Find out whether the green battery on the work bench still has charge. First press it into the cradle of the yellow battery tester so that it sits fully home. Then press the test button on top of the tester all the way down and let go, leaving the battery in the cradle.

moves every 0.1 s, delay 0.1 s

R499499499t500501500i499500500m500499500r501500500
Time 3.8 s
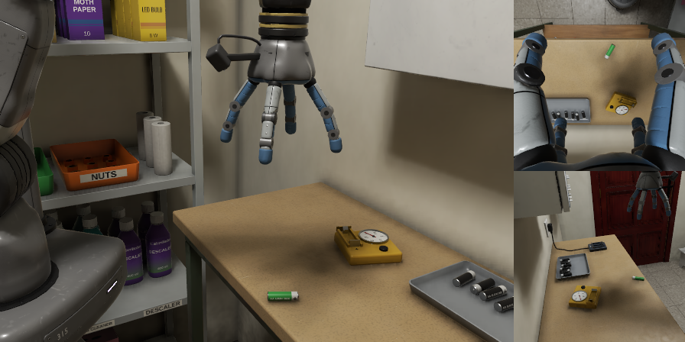C519 R509540398500600500526500597126t500427623i572500623m500572623r428500623e441487391

R500507502500502500500t500512500i488500500m500488500r512500500
R501519505500505500500
R502530509500508500500t500511499i490500499m500490499r510500499
R503538511500510500500t500507499i490500499m500490499r510500499
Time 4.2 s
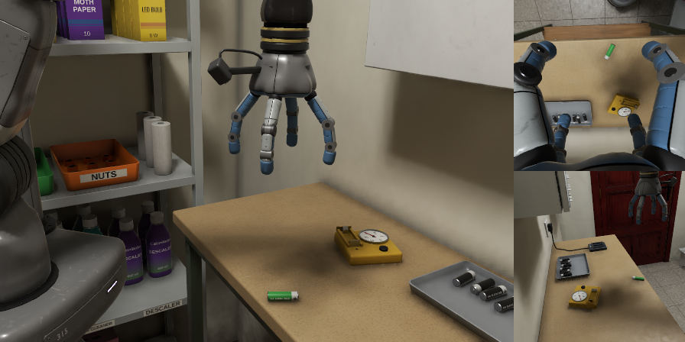C519 R509546399500600500531500595110t500438624i561500624m500561624r439500624e441488391

R503544512500512499500t500506500i489500500m500489500r511500500
R503549513500513499500t500505500i488500500m500488500r512500500
R503551513500513500500t500505500i488500500m500488500r512500500
R504552511500513500500t500506500i488500500m500488500r512500500
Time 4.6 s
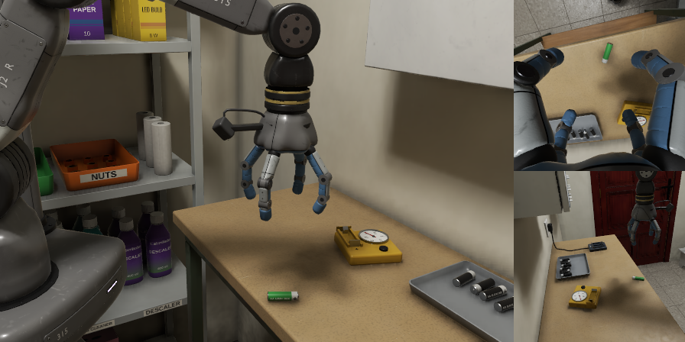C519 R511566405500600500548500588090t500446623i549500623m500549623r451500623e445490394

R503550509501513499500t500508500i488500500m500488500r512500500
R501547507501512499500t500509500i488500500m500488500r512500500
R500541505500510499500t500509500i489500500m500489500r511500500
R500534503500508499500t500511500i495500500m500495500r505500500
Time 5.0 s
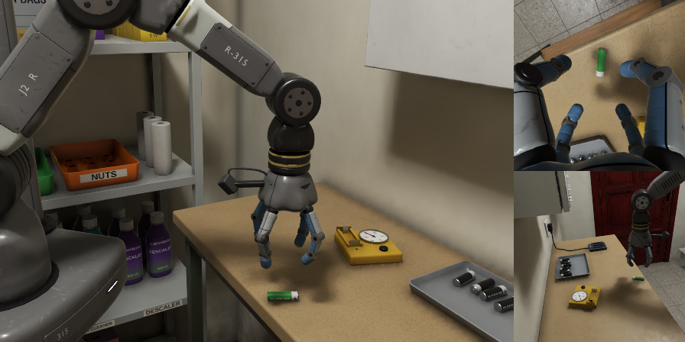C519 R513588409500600500563500577068t500455623i536500623m500536623r464500623e454495397

R500521501500506500500t500512500i495500500m500495500r505500500
R499507500t500506500i498500500m500498500r502500500
R499500499t500506499i487500497m500487497r513500497
Rt500504500i499500500m500499500r501500500
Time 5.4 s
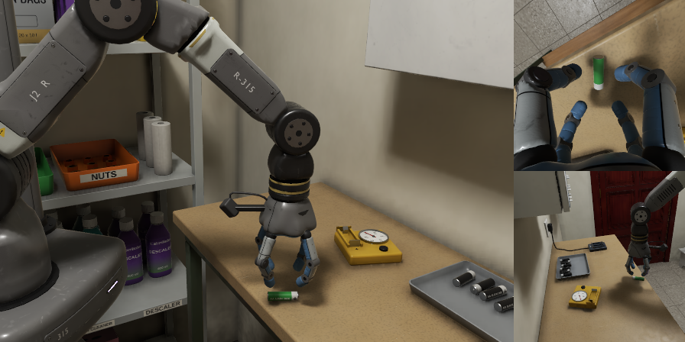C519 R513596410499600500569501573051t500466623i530500623m500530623r470500623e459499398

Rt500509497i489500496m500489496r511500496
Rt500502500i505500501m500505501r495500501
Rt500500501
R498497499
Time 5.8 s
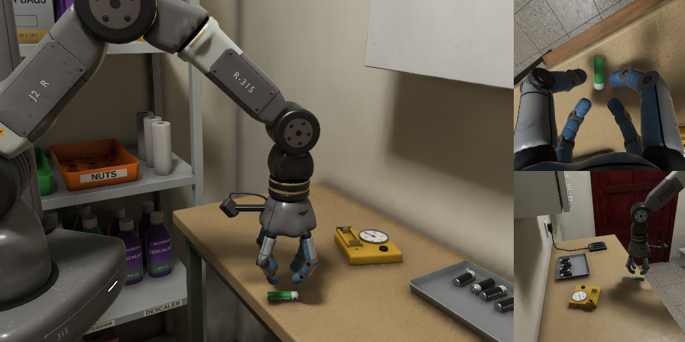C519 R513596410500600500568500573039t500472622i525500622m500525622r475500622e459499398

hold
hold
hold
R498504499t500501500i499500500m500499500r501500500
R498510498t500508497i490500497m500490497r510500497
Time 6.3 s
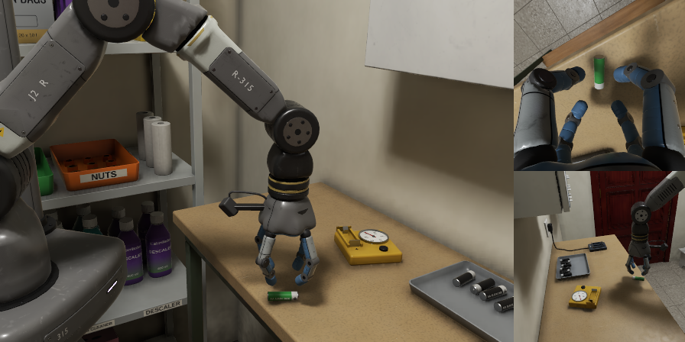C519 R513596410500600500568500573046t500471623i529500623m500529623r471500623e458499398

R498514498500501501500t500503500i497500500m500497500r503500500
R498515498t500509497i488500496m500488496r512500496
R499514499t500498501i502500501m500502501r498500501
R498512499t500498501
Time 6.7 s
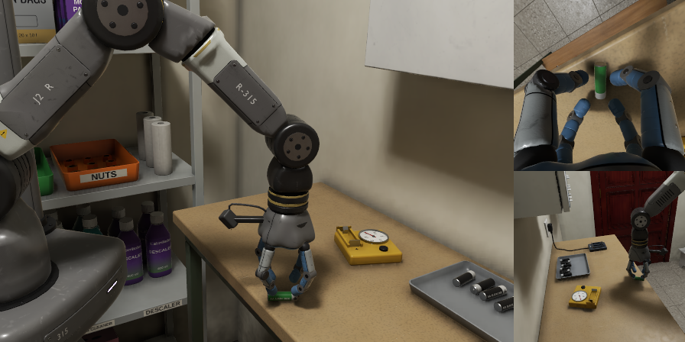C519 R513602409499600500569501572034t500476622i524500622m500524622r476500622e461501398

R499506500
Ri503500501m500503501r497500501
R499499499
hold
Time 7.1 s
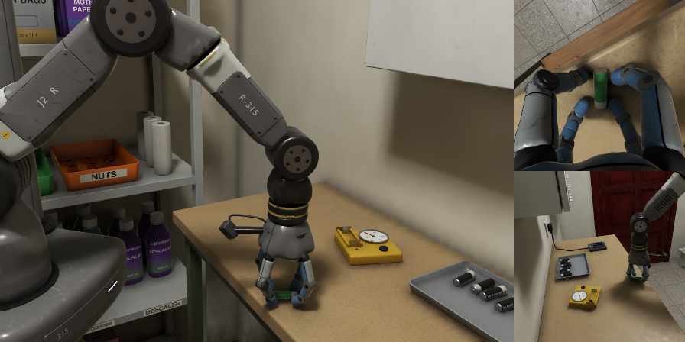C519 R513605409499600500569501572039t500474623i526500623m500526623r474500623e463503399

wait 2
Rt500505500i496500500m500496500r504500500
hold
Rt500505500i496500500m500496500r504500500
Rt500505500i496500500m500496500r504500500
Rt500505500i496500500m500496500r504500500
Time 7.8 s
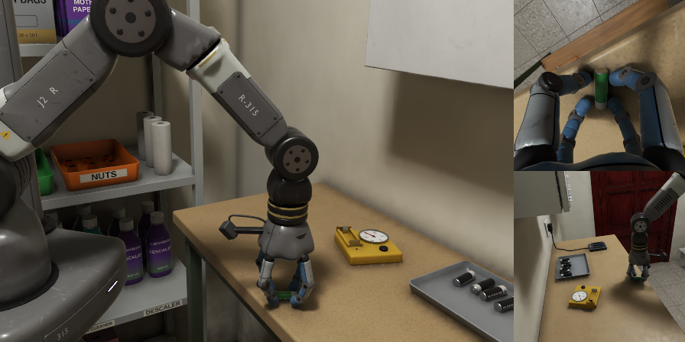C519 R513605409499600500569501572031t500479623i523500623m500523623r477500623e463503398

Rt500505500i496500500m500496500r504500500
Rt500505500i496500500m500496500r504500500
Rt500505500i496500500m500496500r504500500
Rt500501500i495500500m500495500r504500500
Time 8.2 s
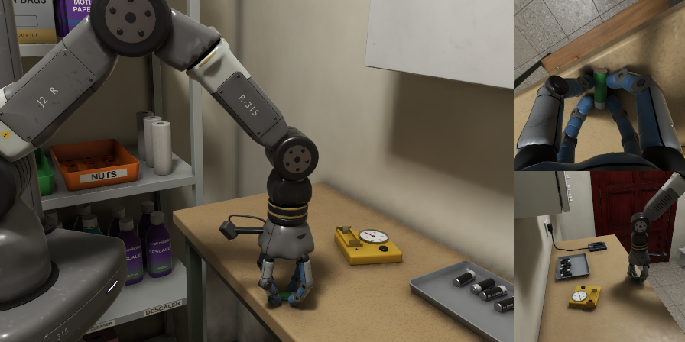C519 R513605409499600500569501572021t500484623i519500623m500519623r481500623e463503398

Rt500499499i501500500m500501500r505500500
Rt500499499m500501500r505500500
Rt500504498i495500498m500495498r503500498
Rt500509497i488500495m500488495r509500495
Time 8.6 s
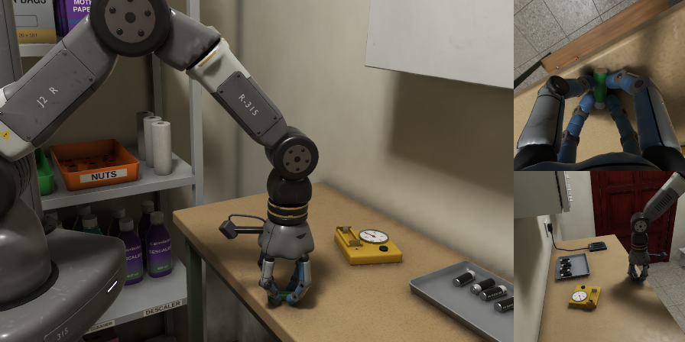C519 R513605409499600500569501572021t500484623i519500623m500518623r485500624e463503398

Rt500510496i486500494m500486494r511500494
Rt500506498i491500496m500491496r507500496
Ri490500496m500490496r509500496
Rt500507497i488500495m500489495r510500495
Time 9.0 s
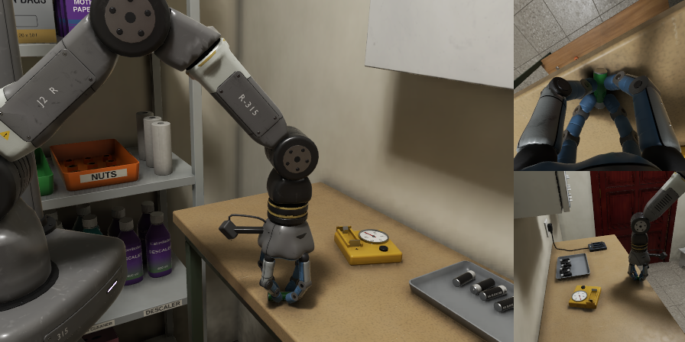C519 R513605409499600500569501572015t500488622i516500623m500516623r486500622e463503398

hold
Rt500508496i487500494m500487494r512500494
R499492500500502500500t500509495i485500492m500485492r514500492
R500479501501507499500t500510494i484500491m499484491r515500491
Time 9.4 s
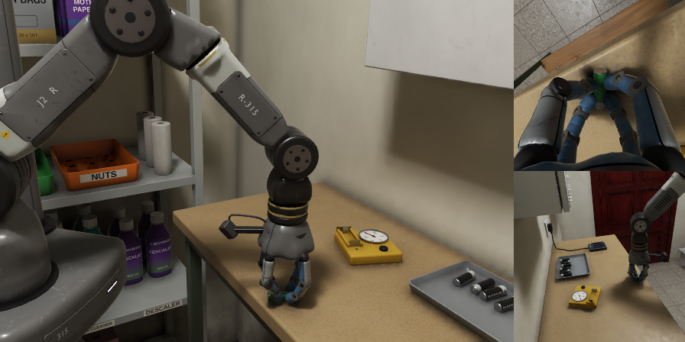C519 R513605409498600500569501572014t500488622i516500623m500515623r486500622e463503398

R504466505501515497500m499484491
R508459511501525496500r514500492
R517460521502533495500
R526467531504538494500
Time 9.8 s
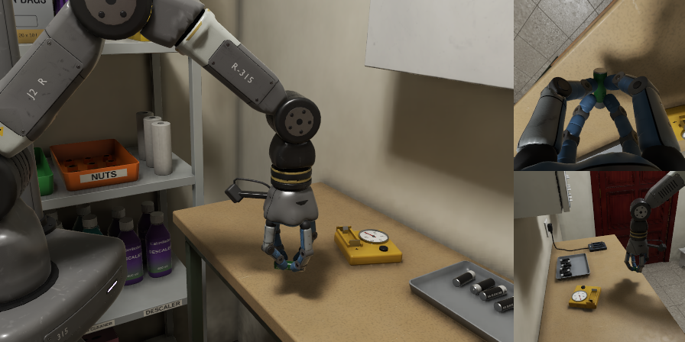C519 R516590413503600501587497549014t500488622i516500623m500515623r486500622e457498398

R532477538505541494500
R535488541507543494500
R535496541508543494500
R533501539508540495500
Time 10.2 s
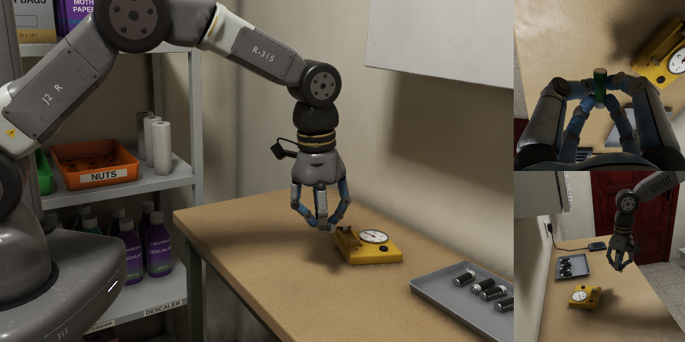C519 R530582430513599504599488489014t500488622i516500623m500515623r486500622e461502404

R529506534508535495500
R524509528508530495500
R515507518506520497500
R506503507503509498500
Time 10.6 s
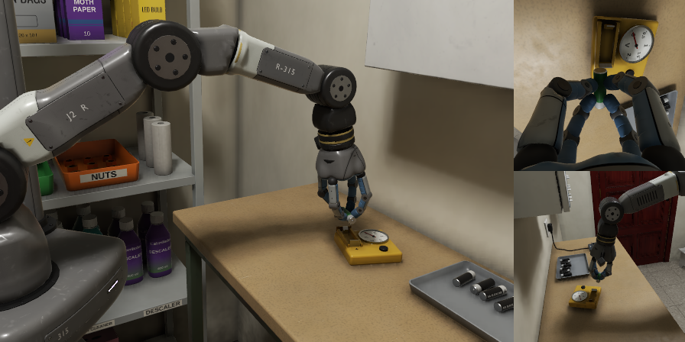C519 R542585444521598506581486443014t500488622i516500623m500515623r486500622e468515412

hold
hold
R499499499500500500500
hold
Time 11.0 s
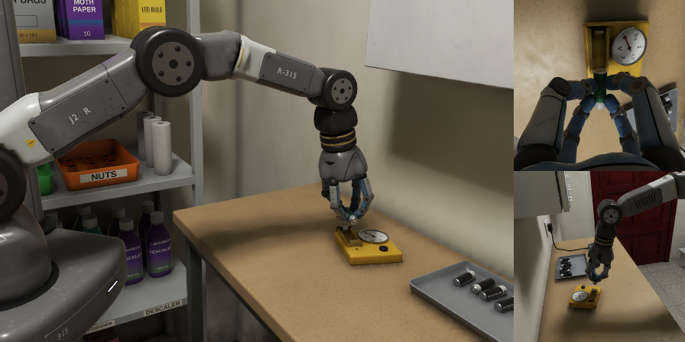C519 R543586445522597507578486439014t500488622i516500623m500515623r486500622e469517413

hold
R500502505
R501507510
R502512513500499500500
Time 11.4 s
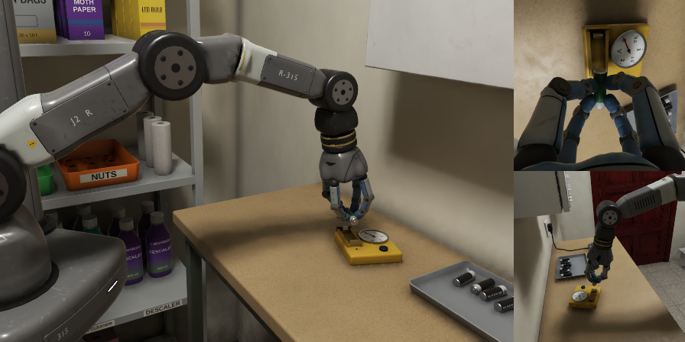C519 R544587447522597507578487439014t500488622i516500623m500515623r486500622e470518414

R503514512
R502515508500499499500
R500514504
R499511501
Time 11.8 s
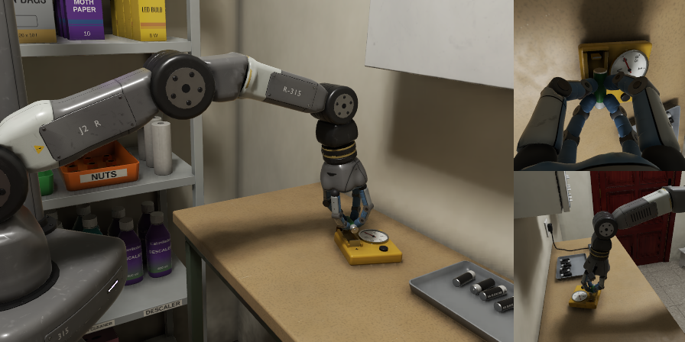C519 R545594451522597506579486440014t500488622i516500623m500515623r486500622e472526417

R499507500
R499504499
R499503499
hold
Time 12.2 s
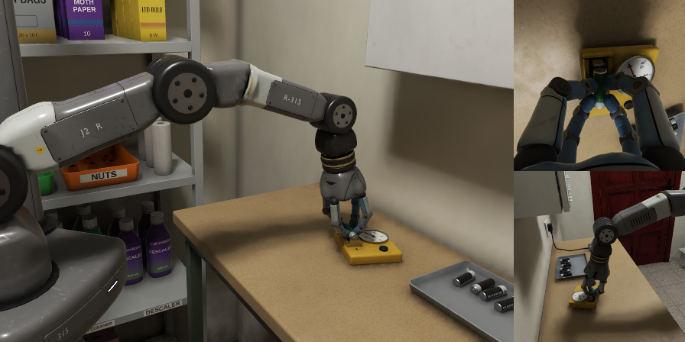C519 R545597452522597507579486440014t500488622i516500623m500515623r486500622e472527417

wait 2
Rt500508495i486500492m500486492r512500493
Rt500501498i493500496m500494496r505500497
Rt500493501i502500500m500503500r496500500
Rt500491502i506500501m500506501r493500501
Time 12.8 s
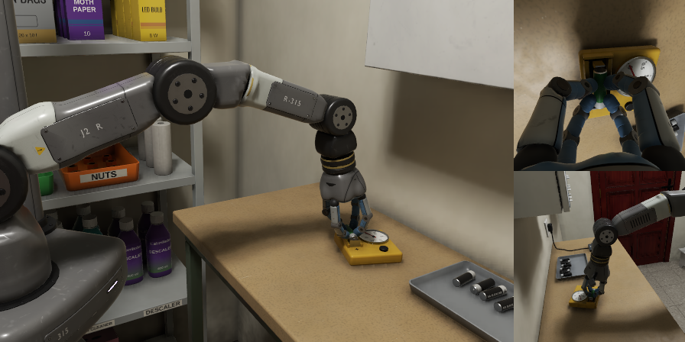C519 R545598452522597507579486440014t500488622i516500623m500515623r486500622e473528417

Rt500491502i507500501m500507501r492500501
Rm500505501r495500501
Rt500498500i502500500m500502500
hold
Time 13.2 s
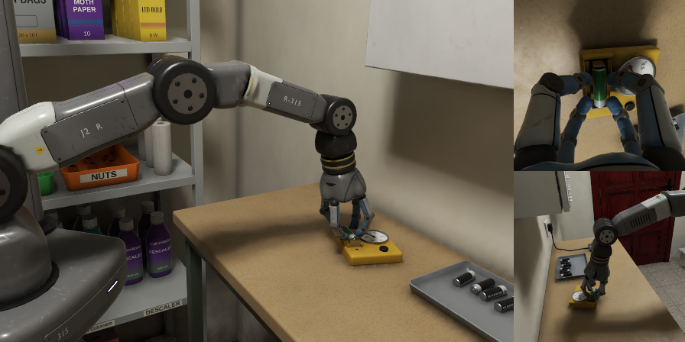C519 R545598451522597507579486440030t500479624i521500623m500521623r479500623e473528417

R498497500t500501500
R498494500
R498492499
R499492498
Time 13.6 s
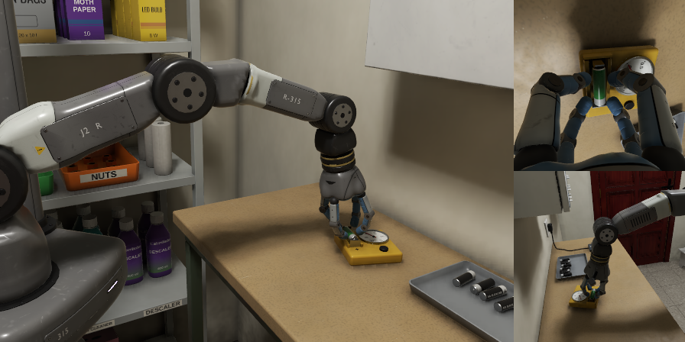C519 R545597452522597507579486440029t500479623i521500623m500522623r479500623e472527417

R499493498
hold
R498498499
hold
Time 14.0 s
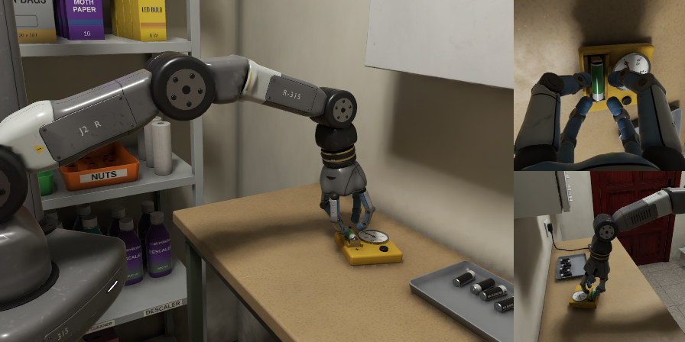C519 R545595451522597507579486440029t500479623i521500623m500522623r479500623e472526417

hold
Rt500506500i495500500m500495500r505500500
hold
Rt500506500i495500500m500495500r505500500
Rt500506500i494500500m500495500r505500500
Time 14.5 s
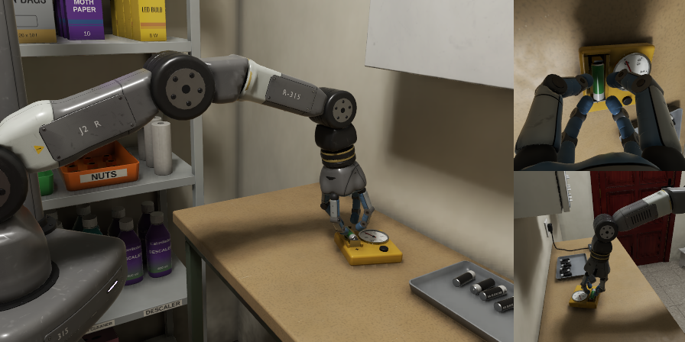C519 R545595451522597507579486440022t500483624i519500623m500519623r482500623e472526417

Rt500506500i494500500m500495500r505500500
Rt500506500i494500500m500495500r505500500
Rt500506500i494500500m500495500r506500500
Rt500506500i494500500m500495500r506500500
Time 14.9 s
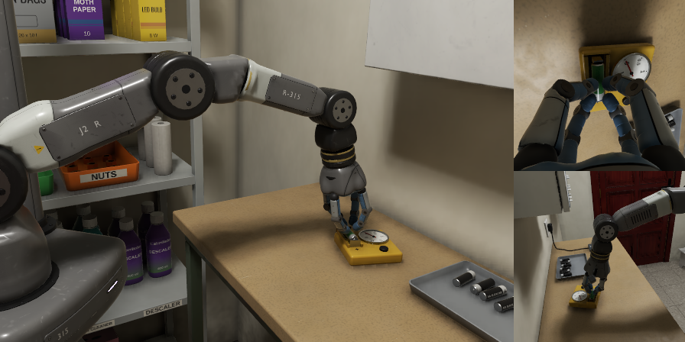C519 R545595451522597507579486440010t500490624i513500624m500514623r487500623e472526417

Rt500506500i494500500m500495500r506500500
Rt500504499i493500499m500494499r506500499
Rm500494500r507500499
R499499499t500504498i495500498m500497499r504500498
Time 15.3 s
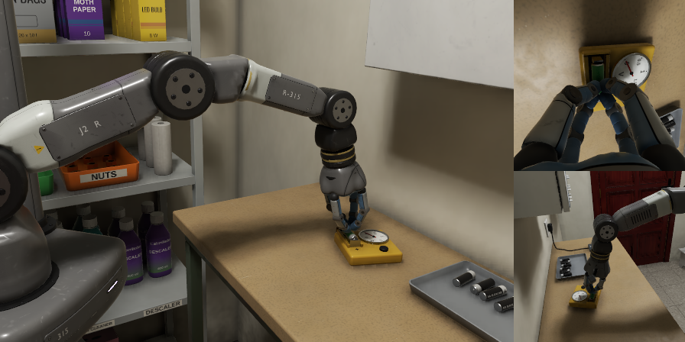C519 R545595451522597507579486440001t500494625i509500625m500509624r491500625e472526417

R499500499t500507496i491500495m500494496r509500495
Rm500494496
R498502499i491500495
R498506499t500506497r508500496
